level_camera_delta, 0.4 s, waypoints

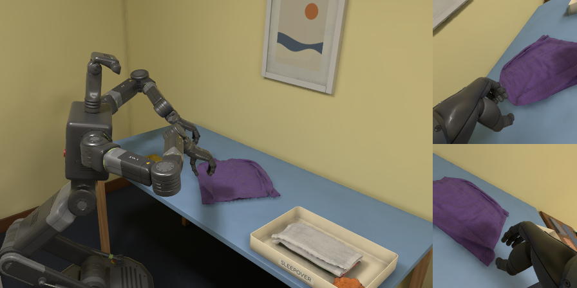R -31 798 1545, 8 100 3, 96 -9 25, 36, tips 15 22 124, 21 72 125, 4 72 125, -12 73 121, -27 75 109. L -105 798 1836, 8 100 2, -97 9 -24, 36, tips 15 -22 124, 21 -73 125, 3 -72 126, -12 -73 122, -28 -75 109. Base. Camera 1721, 1 40 92, 100 -3 0

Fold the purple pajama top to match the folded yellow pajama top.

R514585515502506490499t500500500i500500500m500500500r500500500l500500500 L538585493502506491500t500500500i500500500m500500500r500500500l500500500
